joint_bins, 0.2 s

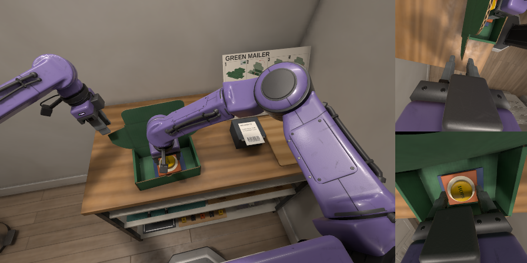R joints 106 1 49 86 -60 -58 87, 500 22 847, 14 2 -99, 7 -100 -1, 70. L joints 99 43 82 82 -43 -101 -16, 570 201 1002, -4 -18 -98, -100 -8 6, 30. Torso joints 768. Base. Head -12 52. Camera 124 -15 1477, 60 -13 -79, -21 -98 0

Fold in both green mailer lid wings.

144 144 139 144 137 115 112 175 128 128 128 128 128 128 128 81 128 128 128 128 128 128
